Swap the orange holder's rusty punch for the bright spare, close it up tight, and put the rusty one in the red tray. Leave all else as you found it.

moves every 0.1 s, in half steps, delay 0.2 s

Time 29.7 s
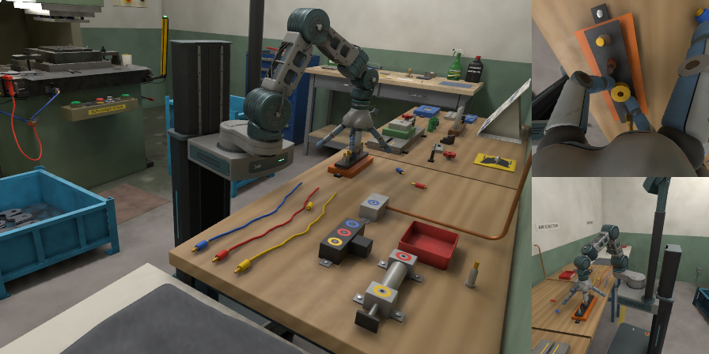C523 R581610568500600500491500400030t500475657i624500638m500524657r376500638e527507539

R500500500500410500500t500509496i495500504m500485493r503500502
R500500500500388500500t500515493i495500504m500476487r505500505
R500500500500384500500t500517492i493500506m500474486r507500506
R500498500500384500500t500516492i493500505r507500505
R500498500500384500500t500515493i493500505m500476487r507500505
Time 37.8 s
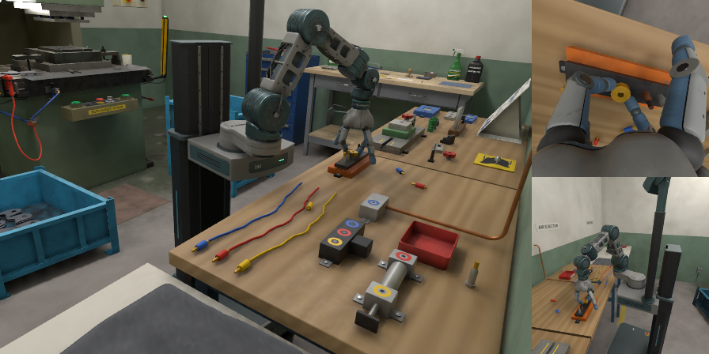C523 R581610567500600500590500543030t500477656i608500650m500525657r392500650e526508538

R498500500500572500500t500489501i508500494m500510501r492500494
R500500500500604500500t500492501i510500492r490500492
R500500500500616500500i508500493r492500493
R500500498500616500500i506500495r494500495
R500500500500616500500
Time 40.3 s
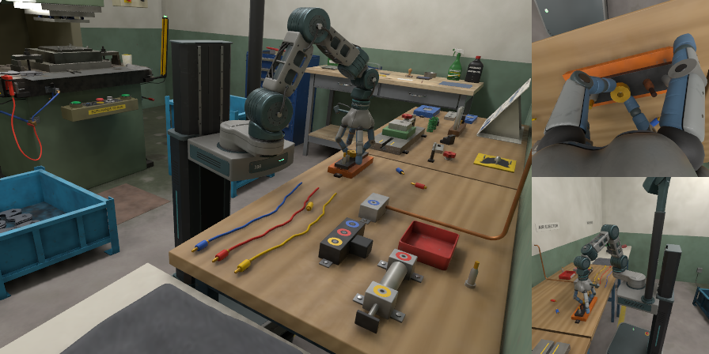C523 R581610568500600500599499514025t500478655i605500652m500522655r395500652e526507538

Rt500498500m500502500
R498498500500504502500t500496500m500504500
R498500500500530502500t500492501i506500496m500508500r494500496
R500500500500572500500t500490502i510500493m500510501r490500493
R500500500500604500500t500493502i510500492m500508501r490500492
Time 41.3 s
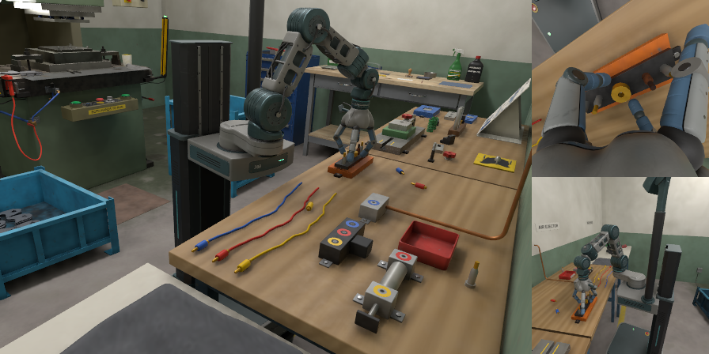C523 R581610568500600500586500449051t500465657i621500641m500535657r379500641e527507539

R500500500500614500500e497506497
R500500500500616500500t500502499m500497499
R500500498500592500500t500509497i498500502m500486495r502500502
R500498500500546500500t500503499i499500500m500494498r501500500
Rt500507498i497500503m500489496r503500503
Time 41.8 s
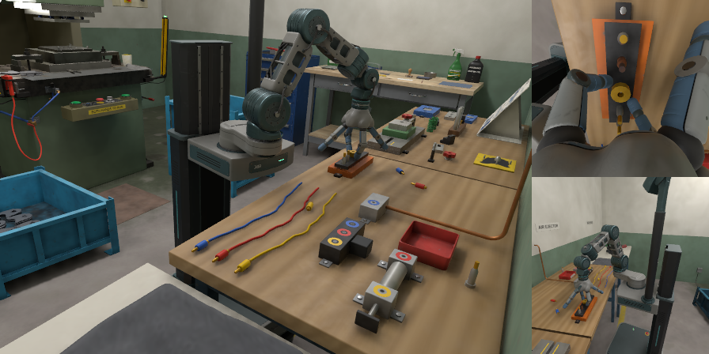C523 R581610568500600500501500400041t500470657i624500638m500530657r376500638e526507539

Rt500495502i501500499m500506503r499500499
Rm500508503
Rt500488502m500515503
Rt500492501m500510501
Rt500501500m500500501
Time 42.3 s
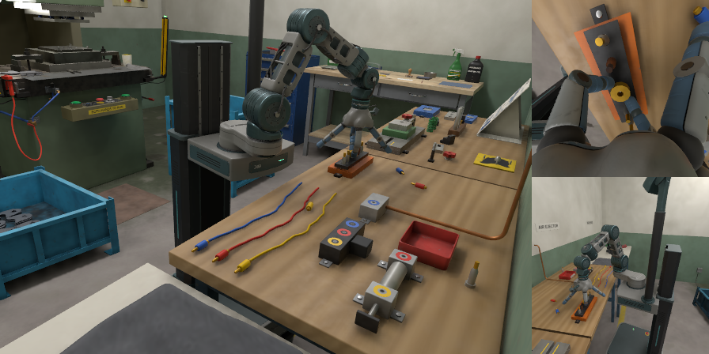C523 R581610568500600500489500401039t500471657i623500639m500529657r377500639e526507539

Rt500504500m500496500
hold
hold
Rt500506500m500493500
R500500500500498500500
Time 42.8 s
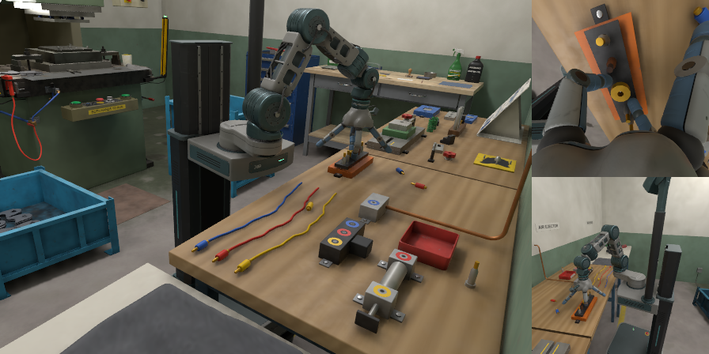C523 R581610568500600500489500401044t500469658i624500638m500532658r376500638e526507539

R500500500500496500500t500506500m500494500
R500500500500496500500t500504499m500494498
R500500500500488500500t500510496i498500502m500485493r502500502
R500500500500450500500t500502500i500500499m500498500r500500499
R500500500500410500500m500499500
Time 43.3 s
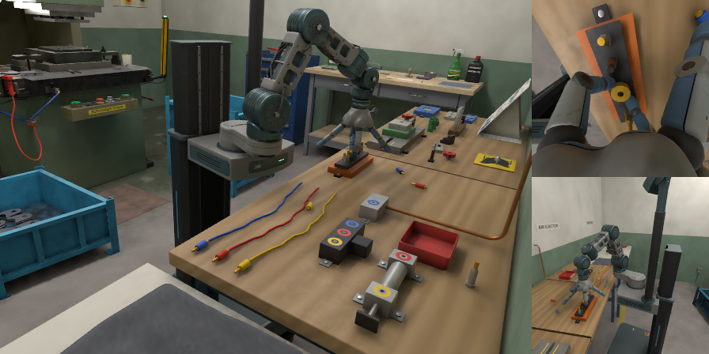C523 R581610568500600500494500400028t500476657i624500639m500523657r377500639e526507539

R500500500500390500500t500503499i499500500m500494498r500500499
R500500500500384500500t500507497i496500504m500488495r504500504
R500500500500384500500t500505497i493500506m500491496r507500506
R500500500500384500500t500503498i493500505m500493497
R500500500500384500500i493500505m500495498r507500505
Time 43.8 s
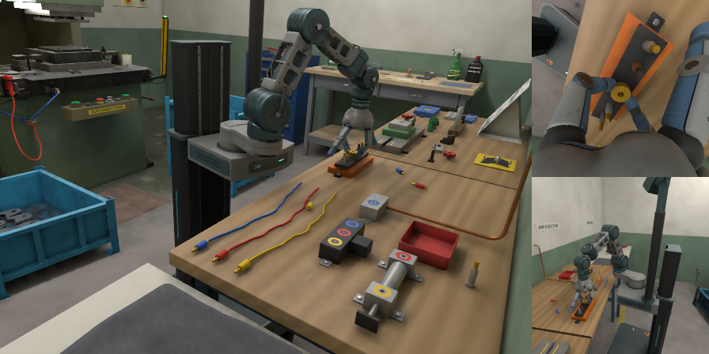C523 R581610568500600500577500436027t500477657i620500642m500523657r380500641e526507539

R500498500500384500500t500504499i493500505m500493497r506500505
R498498500500384500500t500506497i493500505m500489495r507500505
R498500500500392500500t500505498i496500503m500491496
R498500500500434500500t500502499i501500499m500497499r499500499
Rt500498500i504500497m500501500r496500497
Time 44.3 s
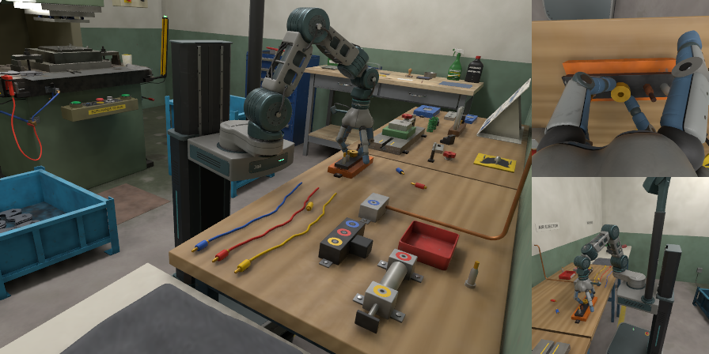C523 R581610567501600500594499533027t500477657i610500649m500523657r389500649e526507539

R498500500498500500500t500496500m500503500
R500500500499512502500t500494500m500505500
R500500500500550502500t500490500i506500496m500512499r494500496
R500500500500590500500i508500494m500510500r493500494
R500500500500612500500t500494501i508500494m500506500r493500494e497506497
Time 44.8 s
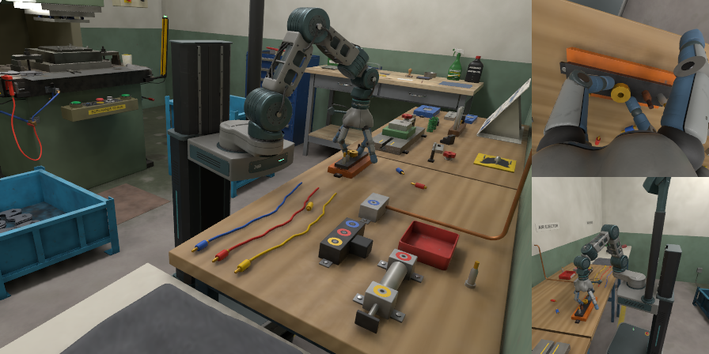C523 R581610568500600500596500529040t500470657i615500645m500529657r384500645e527507539

R500500500500616500500i505500495r495500496
R500498498500616500500r497500497
R500498500500616500500t500505500i502500498m500495500r498500498
R500500500500616500500t500506500
R500500500500614500500m500495500r499500499
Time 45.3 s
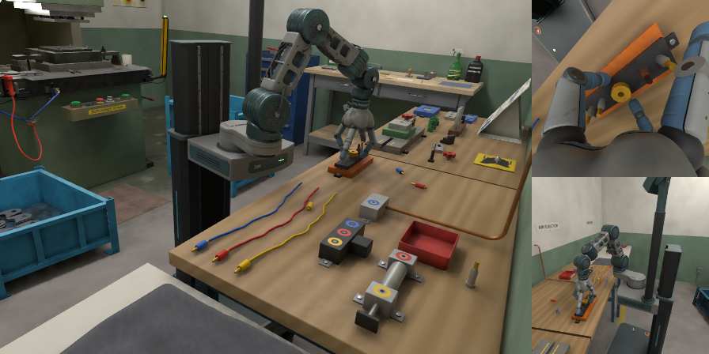C523 R581610568500600500574500432051t500465658i623500639m500535657r377500639e526507539

R500500500500614500500t500504499m500495499
R500500500500608500500t500509496i498500502m500486495r502500502
R500500500500568500500t500505500i500500499m500495500r500500499
Rm500498501
R500500500500498500500t500504498i500500499m500493497r500500499
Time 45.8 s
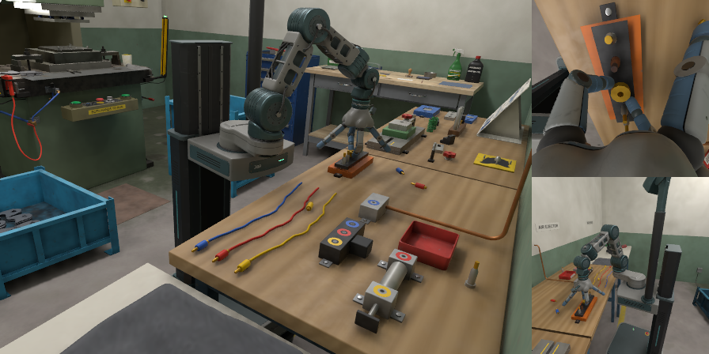C523 R581610568500600500491500400031t500475656i623500639m500525656r377500639e527507539

R500500500500486500500t500516491i497500503m500474485r503500503
R500500500500450500500t500525484i493500506m500462473r507500506
R500498500500410498500m500463474
R500498500500388498500t500524486i493500505m500462473r507500505
R500496500500384500500t500524486i493500505r507500505
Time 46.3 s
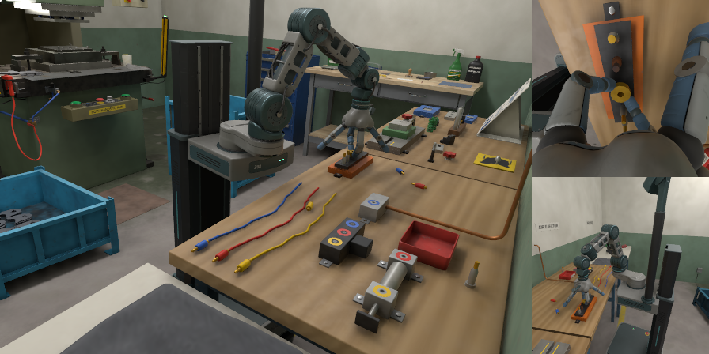C523 R581610568500600500525500403027t500477655i618500643m500523655r382500643e527507539

R500496500500384502500i493500505m500461472r507500505
R500496500500384500500i493500505r507500505
R498496500500384500500i493500505r507500505
R498496500500384500500i493500504r507500504e497506497
R498496500500384502500i494500504r506500503
